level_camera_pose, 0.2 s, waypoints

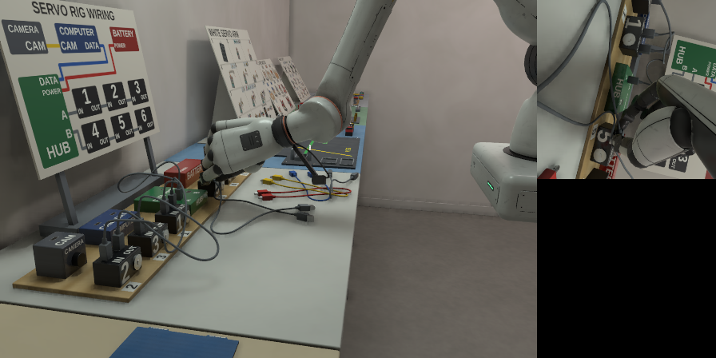R -116 282 1009, -46 50 73, -84 0 -54, 0, tips 28 55 175, 31 88 178, 8 53 98, -14 52 85, -30 52 79. Base. Camera 344, 0 28 96, 100 -1 0
R471570502454550573416500446000t500500500i500500500m500500500r500500500l500500500 B500500500

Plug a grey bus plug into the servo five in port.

R471572502454551573416500446000t502506498i500494498m500499501r500499501l502499501
